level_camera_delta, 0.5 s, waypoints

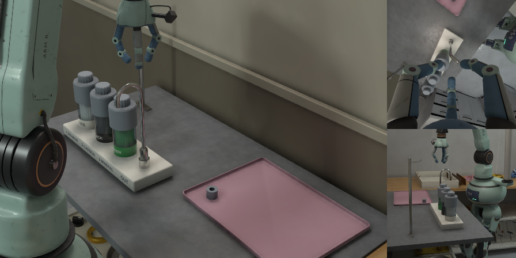R -132 478 1203, 0 100 0, -79 0 -62, 40, tips 0 -28 147, 24 14 146, -24 14 147. Base. Camera 1647, 0 49 87, 100 0 0

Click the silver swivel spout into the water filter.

R500495500500502500499t500500500i499500499m501500499 B500500500
